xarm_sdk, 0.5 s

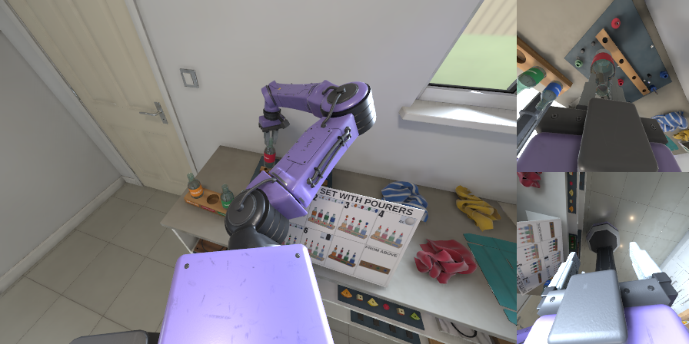R 484 -73 432, 0 0 -100, 0 -100 0, 94. L 168 715 241, 1 0 -100, 96 27 1, 25. Base. Head 85 46. Camera 58 81 703, 6 69 -72, 100 -9 0
right.set_servo_cartesian([483.6, -72.7, 432.4, 180.0, 0.1, -0.1])
right.set_gripper_position(850)
left.set_servo_cartesian([168.0, 715.0, 241.3, 179.6, -0.1, 105.4])
left.set_gripper_position(230)
base.move(0.0, 0.0, 0.0)
head.move(84.9, 45.8)

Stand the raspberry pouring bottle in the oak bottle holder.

right.set_servo_cartesian([483.4, -72.8, 432.7, 180.0, 0.0, -0.1])
left.set_servo_cartesian([42.0, 669.7, 242.8, 180.0, 0.3, 122.4])
left.set_gripper_position(0)
base.move(0.1, 0.0, 0.0)
head.move(84.8, 45.7)
